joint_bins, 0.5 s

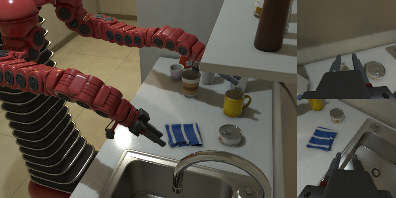R joints 86 36 -36 1 45 -23 -46, 726 -350 1047, 56 32 -76, 50 -86 0, 32. L joints 12 28 -17 5 -16 -14 14, 929 -4 1098, 88 -17 -44, -19 -98 -1, 30. Torso joints 665. Camera 931 -994 1703, -28 76 -59, 95 32 -4

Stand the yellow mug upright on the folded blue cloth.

127 129 129 129 131 127 130 101 128 129 128 128 130 127 129 96 90
